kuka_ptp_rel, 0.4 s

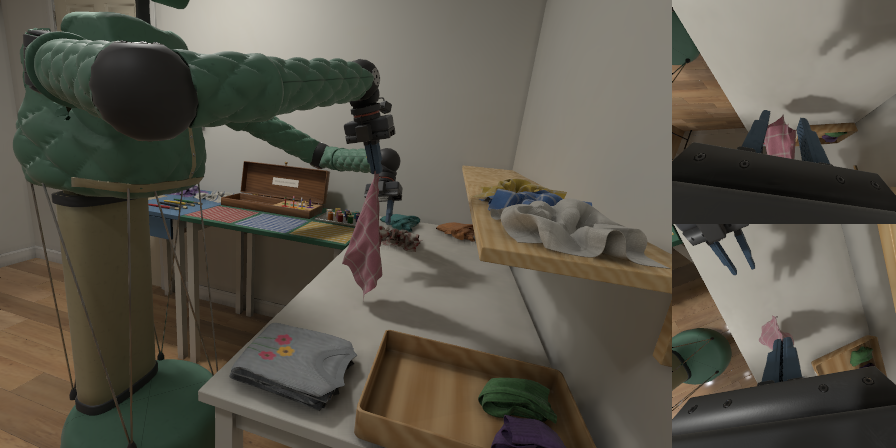R joints 82 31 -77 110 -105 86 -4, 747 31 1131, 24 21 -95, 96 -17 20, 2. L joints 50 55 -58 109 -92 66 122, 738 217 957, 10 -56 -82, 97 -13 21, 39. Torso joints 752. Base. Camera 931 -849 1213, -29 92 -25, 94 32 8

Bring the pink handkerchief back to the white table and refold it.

R: PTP_REL {A1 -0.41, A2 0.72, A3 0.56, A4 0.03, A5 2.58, A6 -1.66, A7 -10.44}
R: GRIP(0.4)
L: PTP_REL {A1 -1.46, A2 -2.23, A3 1.02, A4 -2.60, A5 7.23, A6 0.36, A7 -4.09}
